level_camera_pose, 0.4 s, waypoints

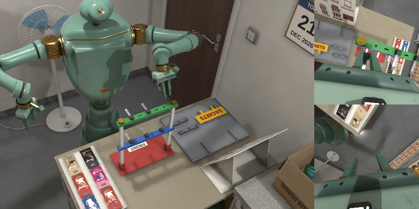R -516 1191 1042, 0 100 -1, -16 -1 -99, 55. L 120 1111 1205, 21 90 -39, -83 -5 -55, 19. Base. Camera 1543, 5 70 71, 100 -7 0
R371798511500600499484499401055 L530778551521590461417495445019 B500500500

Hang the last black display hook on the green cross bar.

R371798511501600500484500401055 L528777539521590463413500450000
